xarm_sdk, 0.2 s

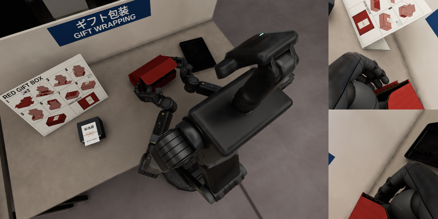R 490 -120 915, 89 42 -18, 40 -91 -13, 0, tips 15 38 124, 21 51 125, 5 54 126, -13 54 121, -27 50 109. L 445 106 918, 90 -35 -25, -30 -93 21, 26, tips 15 -26 124, 21 -68 125, 4 -68 125, -13 -69 121, -27 -69 109. Base. Camera -60 317 1818, 31 -23 -92, -57 -82 1
right.set_servo_cartesian([489.9, -119.8, 914.7, -144.6, -77.3, -11.1])
right.set_gripper_position(0)
right.move_thumb(15.1, 38.0, 123.9)
right.move_index(21.1, 51.2, 125.2)
right.move_middle(5.2, 53.7, 125.7)
right.move_ring(-12.9, 53.6, 121.5)
right.move_little(-26.6, 50.1, 108.5)
left.set_servo_cartesian([445.0, 106.5, 918.4, 140.0, -71.2, 20.5])
left.set_gripper_position(234)
left.move_thumb(14.9, -26.5, 124.1)
left.move_index(20.9, -67.9, 125.1)
left.move_middle(4.0, -68.0, 125.0)
left.move_ring(-12.7, -68.6, 121.4)
left.move_little(-27.0, -68.6, 109.4)
base.move(0.0, 0.0, 0.0)

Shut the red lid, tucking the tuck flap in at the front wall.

right.set_servo_cartesian([487.7, -118.2, 909.3, -144.7, -75.7, -9.9])
right.move_thumb(22.3, 67.1, 110.8)
right.move_index(19.8, 40.1, 120.9)
right.move_middle(5.0, 46.2, 122.4)
right.move_ring(-11.1, 46.3, 119.0)
right.move_little(-26.6, 49.1, 108.1)
left.set_servo_cartesian([423.2, 117.3, 923.7, 150.5, -71.6, 10.6])
left.set_gripper_position(331)
left.move_thumb(14.9, -19.5, 124.1)
left.move_index(20.9, -74.9, 125.1)
left.move_middle(4.0, -75.0, 125.0)
left.move_ring(-12.7, -75.6, 121.4)
left.move_little(-28.0, -76.6, 109.4)
base.move(0.1, 0.0, 0.0)
